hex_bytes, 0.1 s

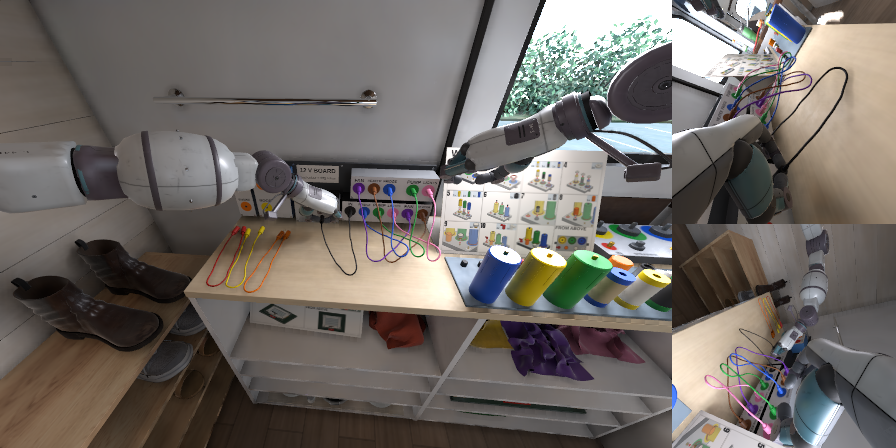R 279 203 445, 6 77 64, -100 1 8, 14, tips 24 34 133, 26 82 136, 9 54 93. L -45 409 592, -2 88 48, -100 0 -5, 0, tips 22 -44 133, 27 -72 136, 9 -56 78. Base. Head 0 35. Camera 455, 0 58 81, 100 0 0

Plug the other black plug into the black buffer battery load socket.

800800800800800800E258008008008008008008008008007EE7D880181F819841FFA800800800800800800800800800800800800800800
